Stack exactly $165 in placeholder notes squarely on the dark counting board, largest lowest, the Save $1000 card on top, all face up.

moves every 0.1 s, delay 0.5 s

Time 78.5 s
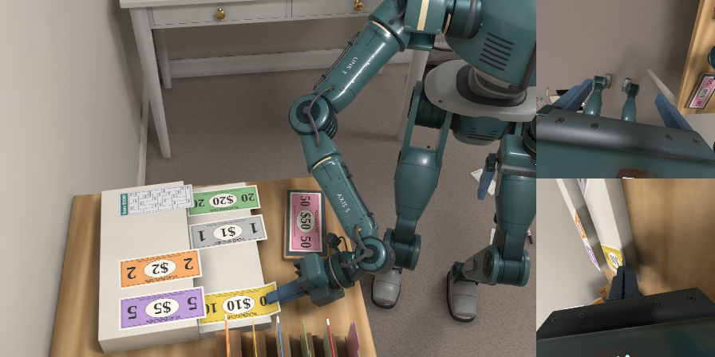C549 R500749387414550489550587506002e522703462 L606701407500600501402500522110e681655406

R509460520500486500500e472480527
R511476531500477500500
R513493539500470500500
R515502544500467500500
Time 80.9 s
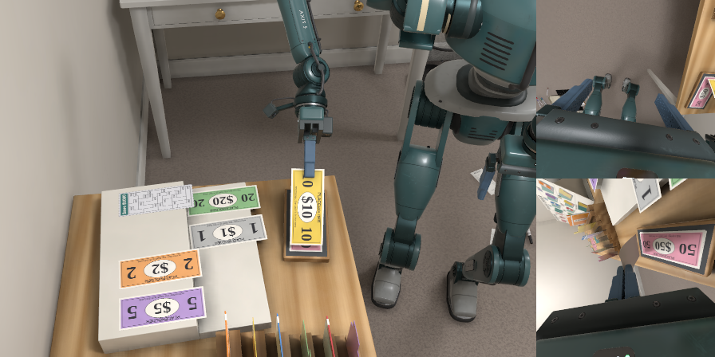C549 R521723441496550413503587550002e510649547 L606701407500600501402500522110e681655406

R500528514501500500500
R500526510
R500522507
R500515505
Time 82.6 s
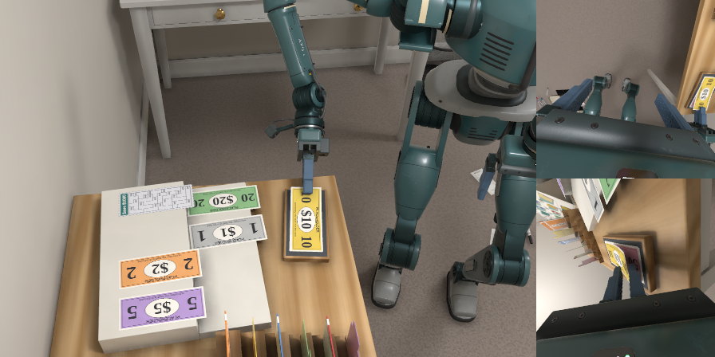C549 R522747452496550413503587550013e505660543 L606701407500600501402500522110e681655406

R471489453500526500500
R471495453500526500500
R472498453500526500500
R472498453500526500500
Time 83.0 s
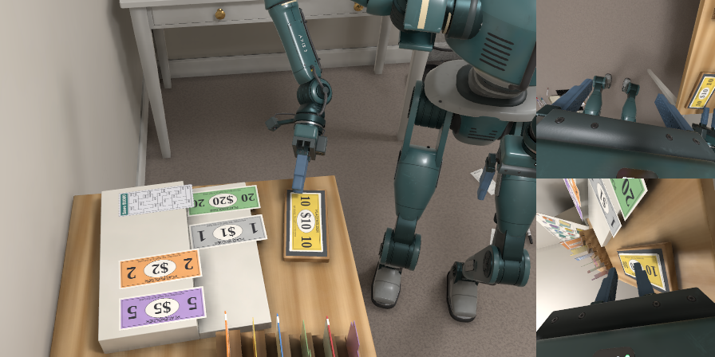C549 R514740445478549416514587548030e504659539 L606701407500600501402500522110e681655406

R473499453500526500500
R473499453500525500500
R473499453499525500500
R473499455499525500500e522513437
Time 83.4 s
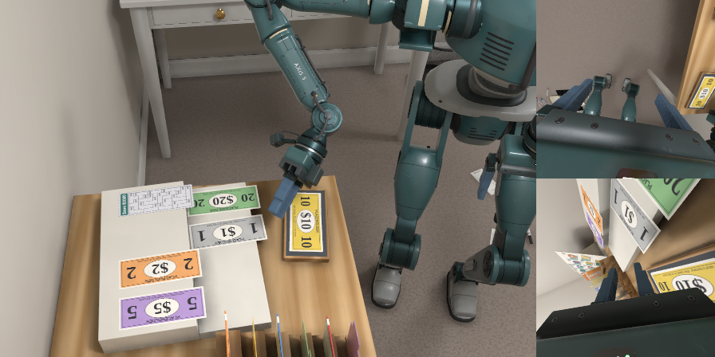C549 R502735425448550430530587539030e497670520 L606701407500600501402500522110e681655406

R474499458500523501500e527509439
R480498467500518501500
R487499478499513500500
R492499487499507500500
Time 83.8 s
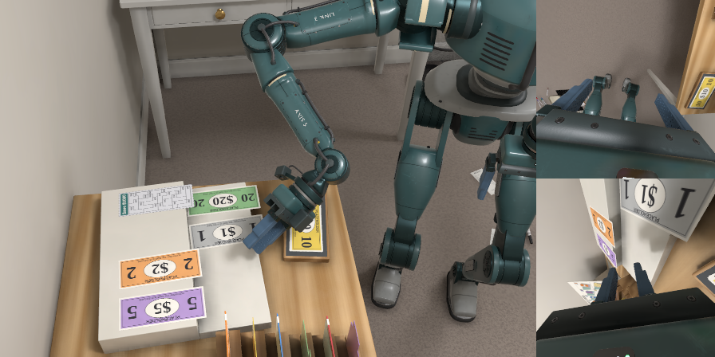C549 R490735405427550454543586526030e499680493 L606701407500600501402500522110e681655406

R495499493500503501500
R497499497500501501500
hold
hold
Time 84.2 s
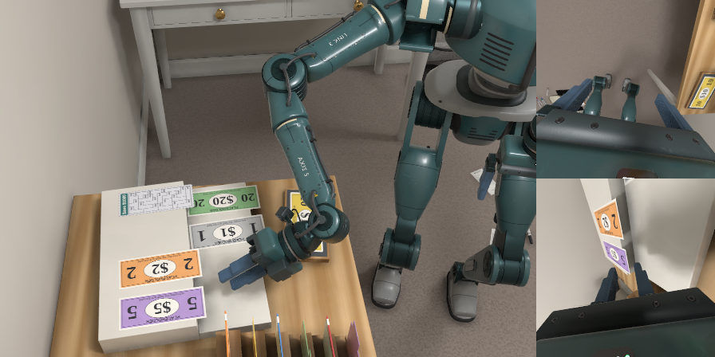C549 R480735388416551481549586511030e509685469 L606701407500600501402500522110e681655406

R493506498
R486513497
R483515497500500501500
R483511497
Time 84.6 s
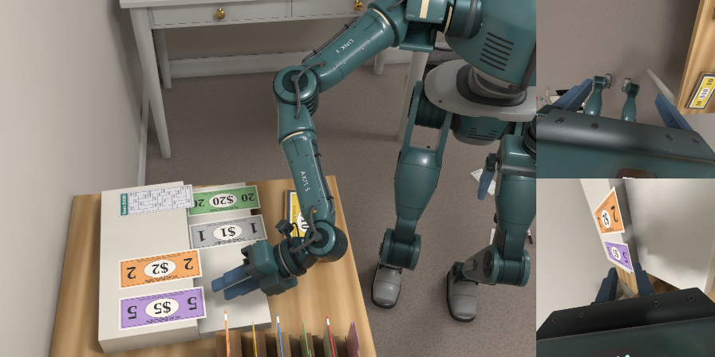C549 R477735384415550487550586507030e513686463 L606701407500600501402500522110e681655406

R484507498
R486504498
R490503498
R494502499
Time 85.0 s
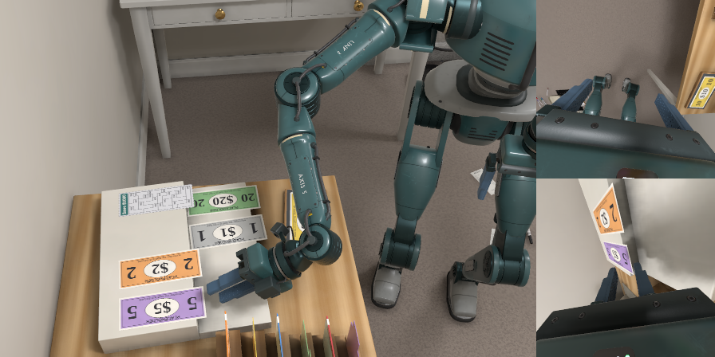C549 R474738383415550487550586507030e514687462 L606701407500600501402500522110e681655406

hold
hold
R500500500500500500470
hold
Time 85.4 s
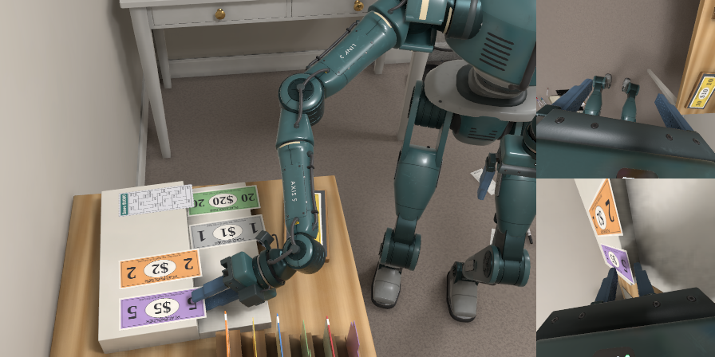C549 R467741382414550487549587507030e516689461 L606701407500600501402500522110e681655406

hold
hold
hold
hold
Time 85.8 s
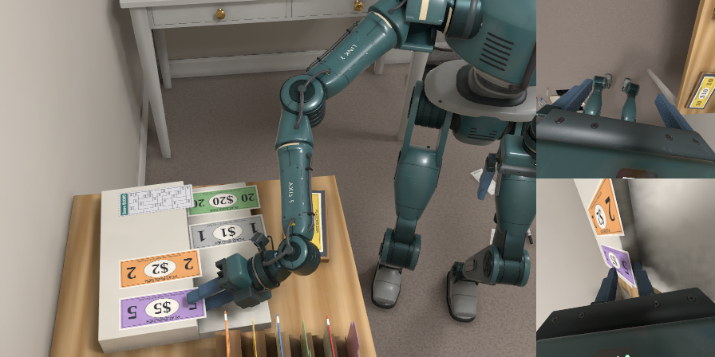C549 R466742382414550487549587507030e516690460 L606701407500600501402500522110e681655406

hold
hold
R501485500
R502469500
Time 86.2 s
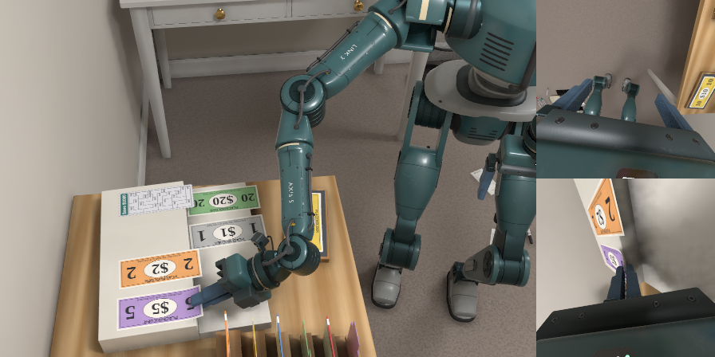C549 R466742382414550487549587507002e516690460 L606701407500600501402500522110e681655406

R502455501
R504449502500500500500e487475509
R510451508500495500500
R517458516500490500500
R524475526500483500500
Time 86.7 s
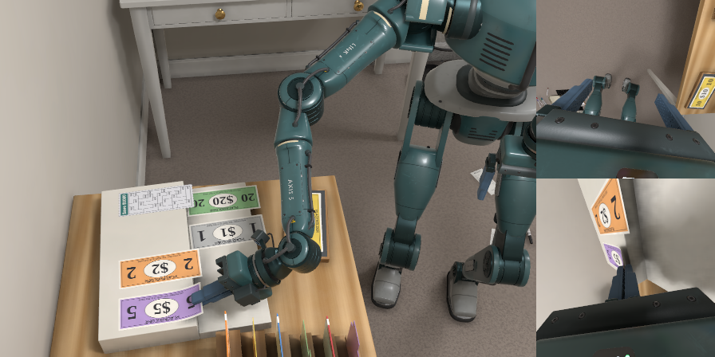C549 R466738382414550487549587507002e515689461 L606701407500600501402500522110e681655406

R530491533501478500500
R533500537501475500500
R535502539501474500500
R536503540500473500500
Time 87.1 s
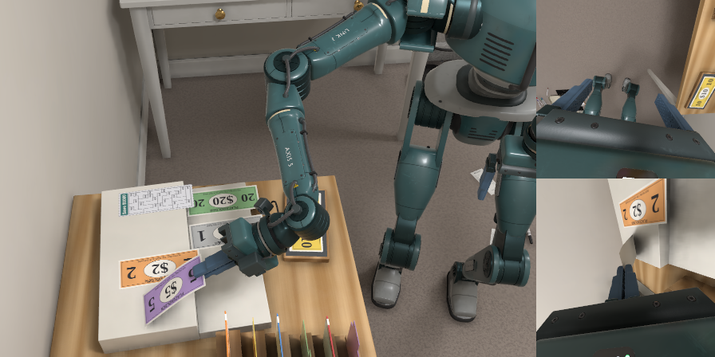C549 R470717384415550482549587509002e509679467 L606701407500600501402500522110e681655406

R536505540500473499500
R536508541501472499500
R537510541501472500500
R537512541500471500500e516479564
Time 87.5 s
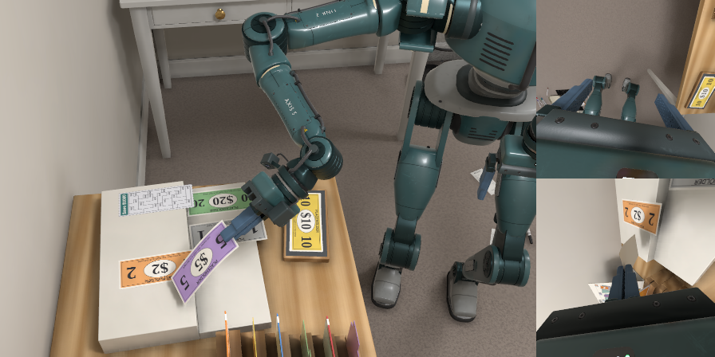C549 R483712399425550456543587525002e499675490 L606701407500600501402500522110e681655406

R537514541500471500500e521479560
R536515540500472500500e524481552
R535515538501474499500e525486543
R527512530501480499500e521492532
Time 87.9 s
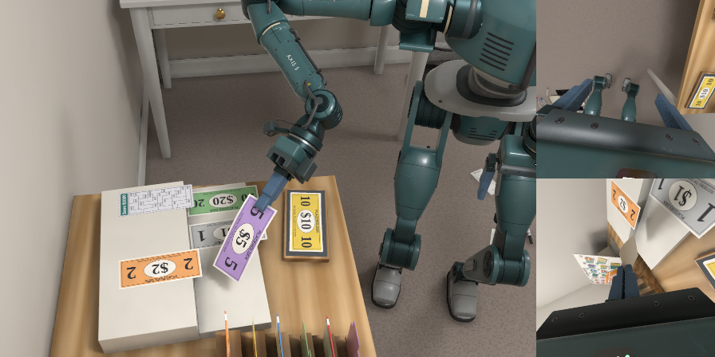C549 R498715417449550430530587540002e497669519 L606701407500600501402500522110e681655406

R517508520501487500500
R509506511501492500500
R504503505
R501501502500498500500
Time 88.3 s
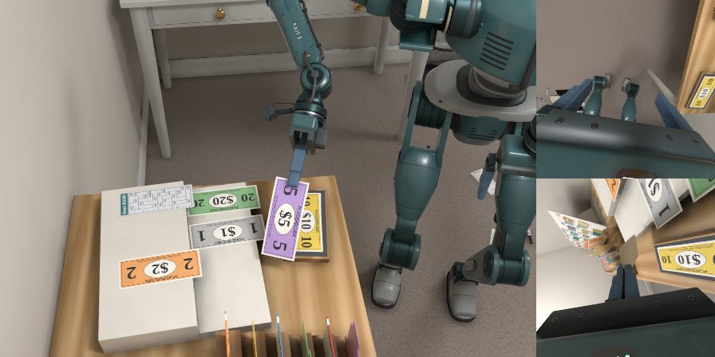C549 R514720434480549415511587548002e506660544 L606701407500600501402500522110e681655406

hold
hold
hold
R501512503
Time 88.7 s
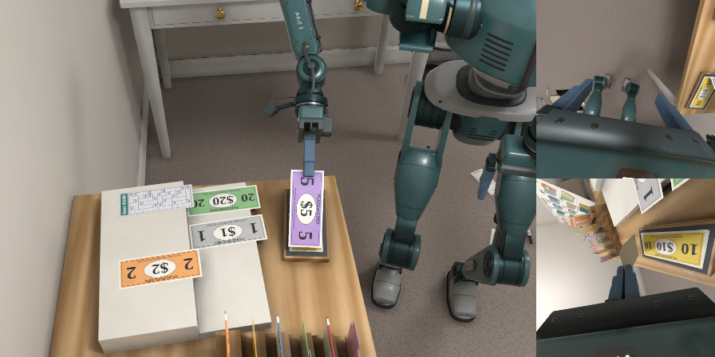C549 R521723441496550413503587550002e512658553 L606701407500600501402500522110e681656406

R502524507
R501528512
R501529517
R502530517
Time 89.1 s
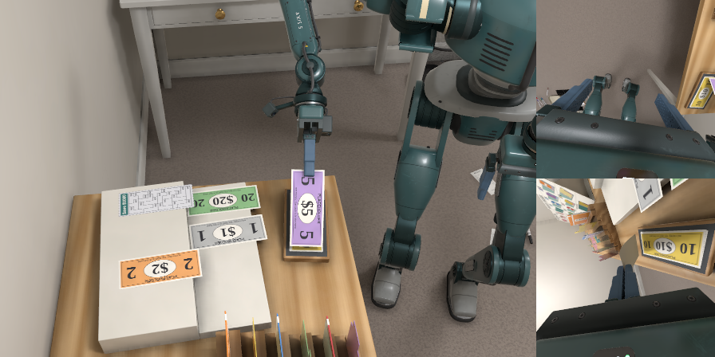C549 R521723441497550413502587550002e513658554 L606701407500600501402500522110e681656406

R502529514
R501526510
R500522508501500499500
R499517506e498504496
